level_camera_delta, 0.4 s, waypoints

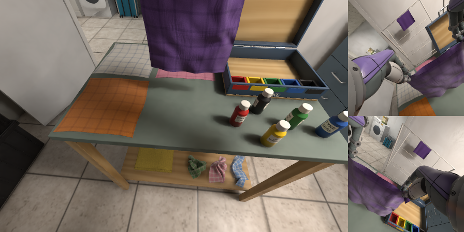R 127 43 399, 1 98 21, 4 -21 98, 0, tips 14 41 125, 22 54 125, 3 50 126, -13 47 122. L -58 43 417, 3 98 20, -14 21 -97, 0, tips 14 -38 126, 21 -51 126, 3 -55 125, -13 -47 122. Base. Head 5 52. Camera 393, 0 79 62, 100 0 0

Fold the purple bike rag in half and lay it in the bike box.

R500497499t502519492i498490496m501493497r500501500 L500495499t502479492i499512495m500504498r500500499 B500500500 E501500
